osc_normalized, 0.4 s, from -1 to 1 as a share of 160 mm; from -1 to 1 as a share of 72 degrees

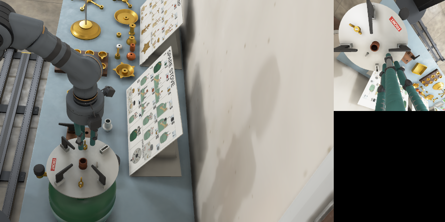R 506 6 297, 1 1 -100, -100 2 -1, 27. Camera 568 -783 1391, 13 64 -76, 99 -3 15

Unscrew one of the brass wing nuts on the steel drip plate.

[-0.002, 0.002, -0.018, 0.006, -0.001, -0.651, 0.58]
